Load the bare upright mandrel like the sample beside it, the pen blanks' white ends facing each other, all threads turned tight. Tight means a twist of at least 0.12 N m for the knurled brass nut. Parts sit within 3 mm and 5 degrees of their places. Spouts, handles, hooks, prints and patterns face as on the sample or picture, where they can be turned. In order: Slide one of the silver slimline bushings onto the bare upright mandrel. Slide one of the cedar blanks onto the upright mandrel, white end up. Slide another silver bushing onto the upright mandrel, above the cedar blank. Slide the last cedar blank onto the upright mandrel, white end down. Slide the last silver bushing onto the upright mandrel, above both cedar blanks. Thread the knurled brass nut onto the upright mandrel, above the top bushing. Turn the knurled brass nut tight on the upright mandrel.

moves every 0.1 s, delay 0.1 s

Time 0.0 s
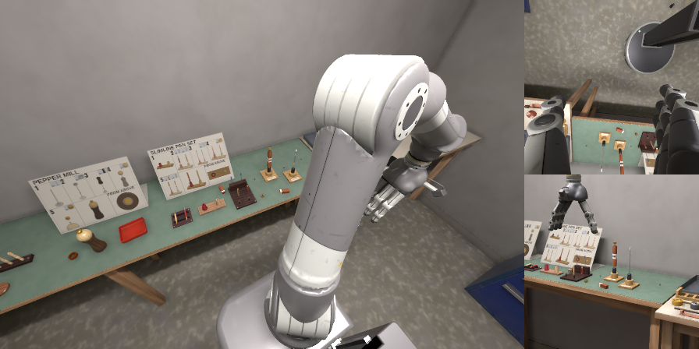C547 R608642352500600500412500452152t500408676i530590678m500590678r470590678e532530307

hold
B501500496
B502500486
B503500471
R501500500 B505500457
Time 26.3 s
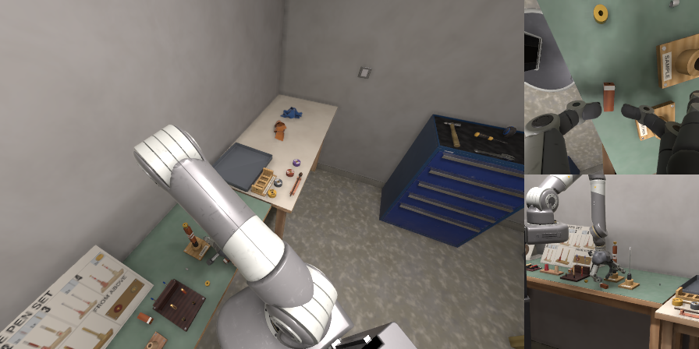C547 R462734342489599510429485569030t500472658i530625657m500525660r470625657e454569323

hold
hold
hold
R499506500t500501500i500499501m500498499r500499501
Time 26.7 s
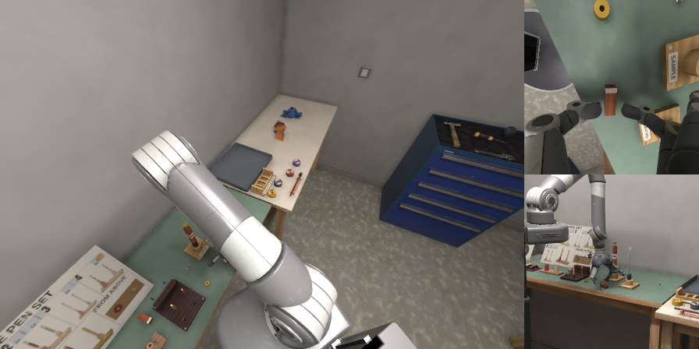C547 R462735342489599511429485569030t500472658i530625657m500525660r470625657e454570323

R498513501500499500500t500502500i500496504m500497499r500496504
R499515501t500501500i500499501m500498499r500499501
R500513500t500502500i500497502m500498500r500497502
R500508500t500501500i500502498m500501500r500502498
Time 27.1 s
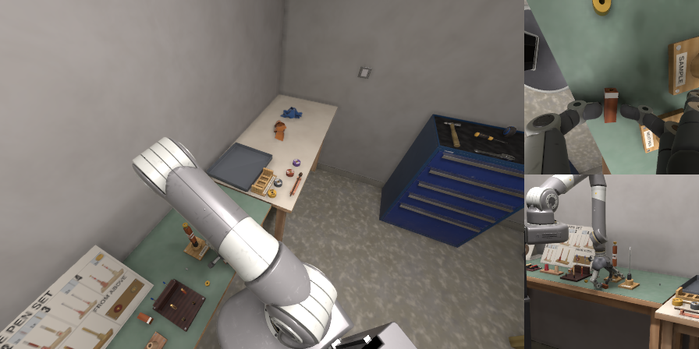C547 R462741342489599510429485569026t500474658i530623659m500523659r470623659e451576325

R500504500m500501501
hold
Rt500499500
hold
Rt500499501
Rt500503501m500496500
Rt500504501m500495500
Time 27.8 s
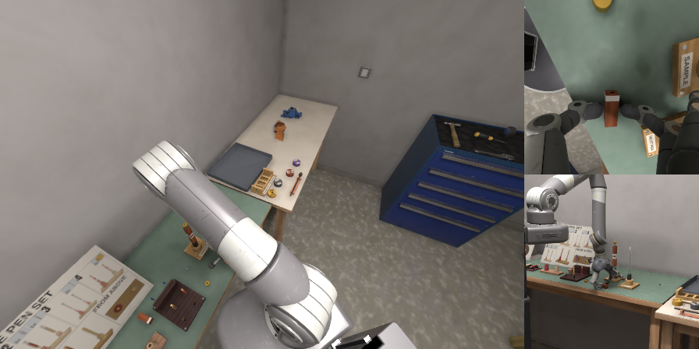C547 R462742342489599510429485568026t500474658i530624657m500524660r470624657e450577325

Rm500495500
Rt500504500m500495500
Rt500503500m500495500
Rt500499499m500499499
Rt500500498i500498502m500496497r500498502
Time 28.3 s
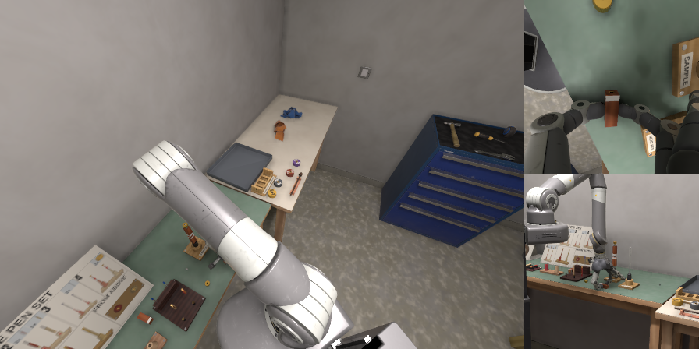C547 R462742342489599510429485568017t500478658i530624657m500519661r470624657e450577325

Rt500503497i500493506m500493495r500493506
R500499500t500505497m500491495
R500492500500499501500i500492506m500493497r500492506
R501484500500497502500t500505498i500492506m500492497r500492506
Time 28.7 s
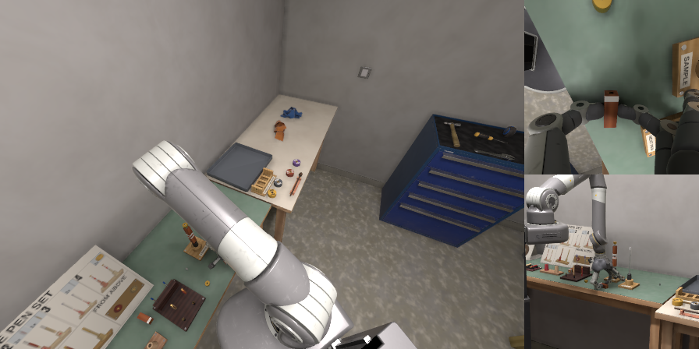C547 R462740342488599510428484568015t500478657i530618663m500517658r470618663e451575325

R502476501499494505500i500492506r500492506
R502472502497490509500i500492505r500492505
R503472504496487511500t500506498i500492505m500492497r500492505e544474523
R503474505495486511500i500492505r500492505e545478522
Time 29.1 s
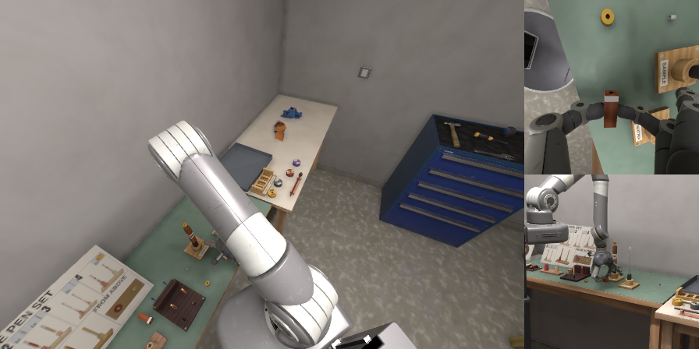C547 R462729343476597505422478558015t500478657i530608670m500516659r470608670e464564330

R501477504495486512500i500492505r500492505e547483523
R501478505495486512500i500492504r500492504e544487520
R502478506494486512500e538490516
R501478507493486512500e531494513
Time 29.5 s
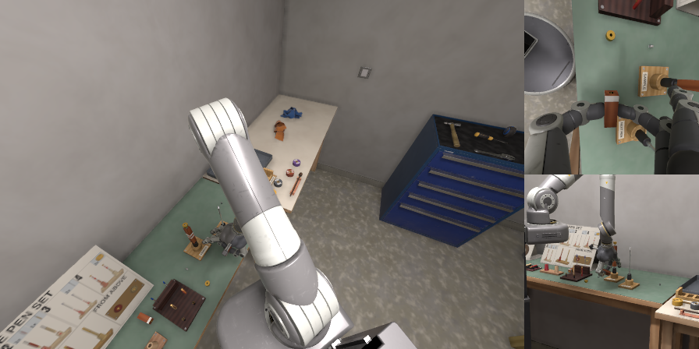C547 R462719345460591492416467542015t500479657i530599675m500517659r470599675e482558338

R500478507493486512500i500496502r500496502e524497510
R500477509493486512500e519499508
R500474511492487512500
R499470513491488511500
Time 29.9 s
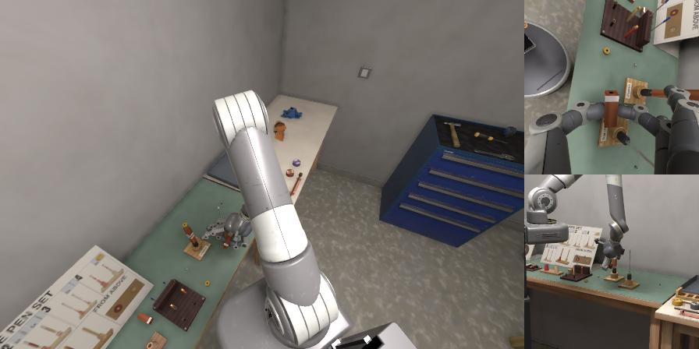C547 R462706349447580471416454527015t500479657i530595676m500517659r470595676e492556341

R497464518490492510500
R495459522489497508500
R494461522490506505500
R494465521492514502500
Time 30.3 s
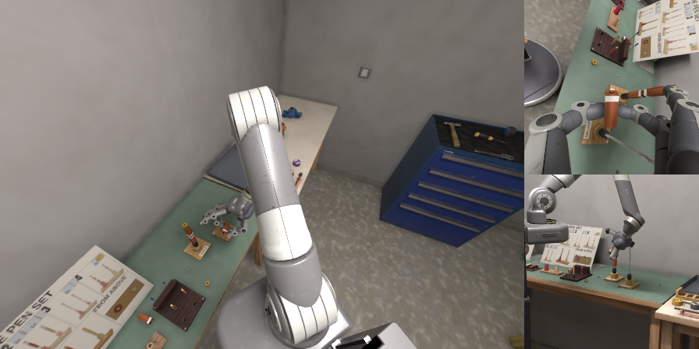C547 R460691356440570461420450532015t500479657i530595677m500517659r470595677e498553340

R494472518494517502500
R494478515496518502500
R495483513496519502500
R496486511496519503500
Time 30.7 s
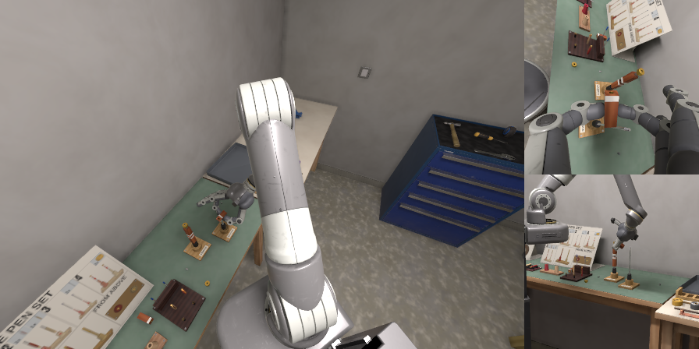C547 R458680364430566474433452556015t500479657i530595677m500517659r470595677e503547335

R496488510496518504500
R496489510496518505500
R496490509496518506500
R497491508496517506500
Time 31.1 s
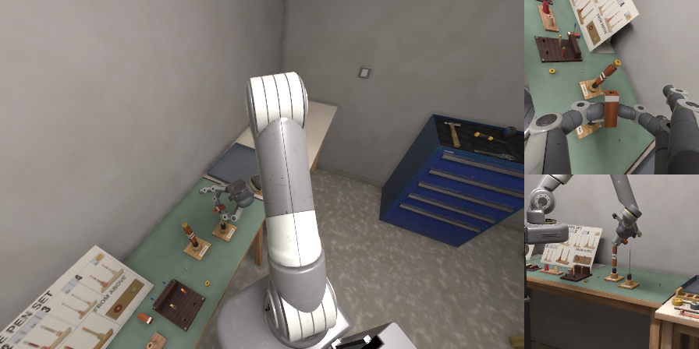C547 R456675368421560490455452575015t500479657i530595677m500517659r470595677e508544333

R498492508495517507500
R497494508494516508500
R497495507494515510500
R497495506494515511500
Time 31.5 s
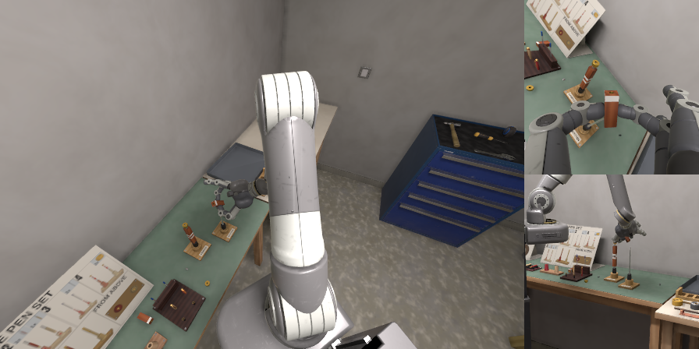C547 R454672372414550506480455587015t500479657i530595677m500517659r470595677e512545334

R498496506494514511500
R498497506494513511500
R497498505493513513500
R497498505492512514500
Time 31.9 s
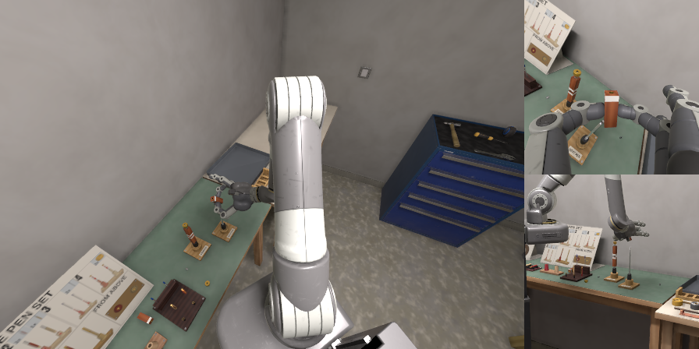C547 R453670375409536521507464593015t500479657i530595677m500517659r470595677e518549340

R498499505493511514500
R498500504493510514500e514521520
R498500503492509514500
R498501503492509515500
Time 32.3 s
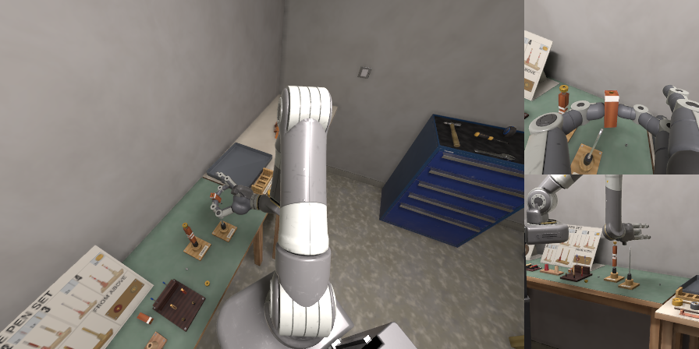C547 R452669377407520532528478594015t500479657i530595677m500517659r470595677e524558348

R499502503493509516500
R499504503493508515500
R499507502494506513500
R499510500495504510500
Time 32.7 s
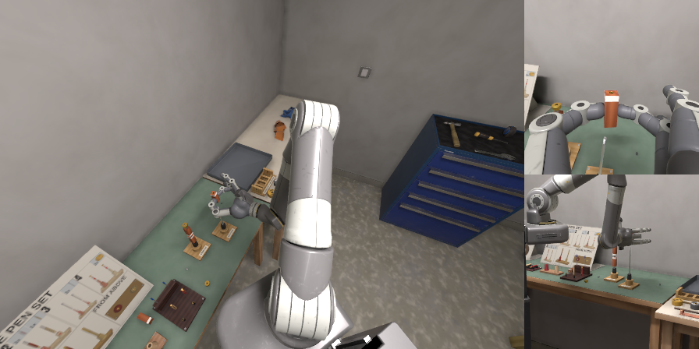C547 R451671379409503542541496591015t500479657i530595677m500517659r470595677e534572357

R501512499497502505500
R501513498
R501509498
hold
